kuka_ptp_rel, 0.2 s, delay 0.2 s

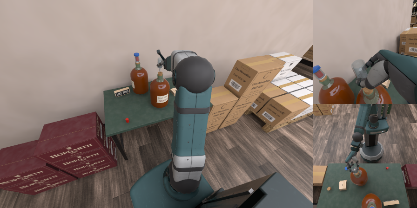R joints 25 19 99 -1 67, 693 -261 394, 79 24 -57, 29 -96 0, 19, tips 16 23 124, 16 69 125, 7 45 63. Torso joints 521. Camera 11 135 794, 61 -32 -72, -47 -88 0

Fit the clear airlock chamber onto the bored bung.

PTP_REL {A1 0.08, A2 0.26, A3 0.47, A4 -0.75, A5 0.63}
GRIP(3.8)
